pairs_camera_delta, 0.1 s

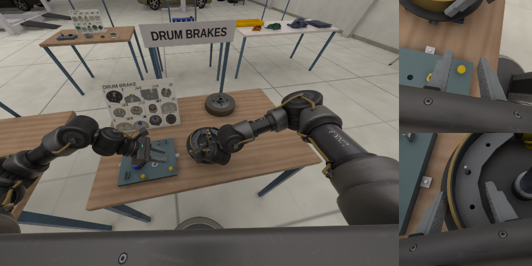R -15 83 688, -41 2 91, 81 -45 37, 55. L -159 100 575, 68 34 65, 20 76 -61, 35. Base. Head -1 51. Camera 644, 0 -63 -78

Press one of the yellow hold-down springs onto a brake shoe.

R: position x=+0 y=-2 z=-3 | L: position x=+0 y=+2 z=+2 rotation rx=+0.0 ry=-0.5 rz=-0.6 | base forward=+0 left=+0 turn_left=+0.0
